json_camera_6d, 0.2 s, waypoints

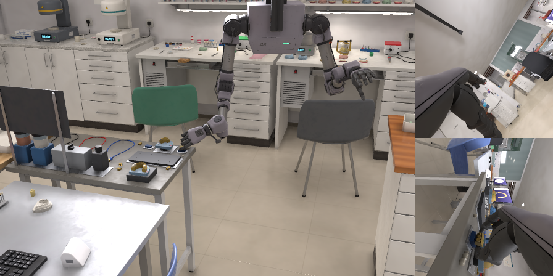R -127 44 2214, -76 43 49, -44 21 -87, 17, tips 15 24 124, 22 69 126, 5 43 74, -11 40 66, -27 38 60. L 670 -202 1850, 16 85 -51, 31 45 84, 96, tips 15 12 123, 26 -105 124, 5 -106 125, -16 -106 122, -40 -102 103. Base. Camera 958, -3 -91 -40
{"right": {"position": [-0.127, 0.044, 2.214], "rotation": [0.476, 0.879, -0.024, -0.439, 0.214, -0.872], "gripper": 0.017, "thumb": [0.015, 0.024, 0.124], "index": [0.022, 0.069, 0.126], "middle": [0.005, 0.043, 0.074], "ring": [-0.011, 0.040, 0.066], "little": [-0.027, 0.038, 0.060]}, "left": {"position": [0.670, -0.202, 1.850], "rotation": [-0.939, 0.290, 0.187, 0.305, 0.448, 0.840], "gripper": 0.096, "thumb": [0.015, 0.012, 0.123], "index": [0.026, -0.105, 0.124], "middle": [0.005, -0.106, 0.125], "ring": [-0.016, -0.106, 0.122], "little": [-0.040, -0.102, 0.103]}, "base": [0.000, 0.000, 0.000]}

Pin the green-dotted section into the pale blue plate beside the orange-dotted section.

{"right": {"position": [-0.127, 0.045, 2.214], "rotation": [0.354, 0.934, 0.048, -0.404, 0.199, -0.893], "gripper": 0.017, "thumb": [0.015, 0.024, 0.124], "index": [0.022, 0.069, 0.126], "middle": [0.005, 0.043, 0.073], "ring": [-0.011, 0.040, 0.065], "little": [-0.027, 0.038, 0.060]}, "left": {"position": [0.670, -0.202, 1.850], "rotation": [-0.939, 0.289, 0.187, 0.306, 0.448, 0.840], "gripper": 0.096, "thumb": [0.015, 0.012, 0.123], "index": [0.026, -0.105, 0.124], "middle": [0.005, -0.106, 0.125], "ring": [-0.016, -0.106, 0.122], "little": [-0.040, -0.102, 0.103]}, "base": [0.000, 0.000, 0.000]}
